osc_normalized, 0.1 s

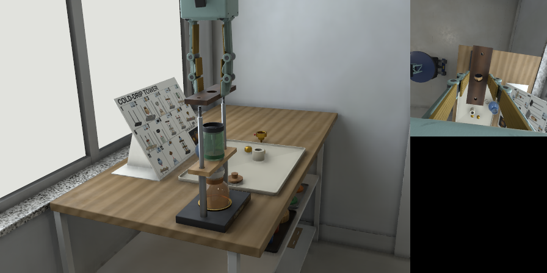R 893 231 351, 0 0 -100, 100 0 0, 57. Camera 482 1164 546, 40 -86 -31, -91 -41 -3

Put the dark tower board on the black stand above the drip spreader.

[-0.001, 0.000, -0.040, 0.000, 0.000, 0.000, 0.46]
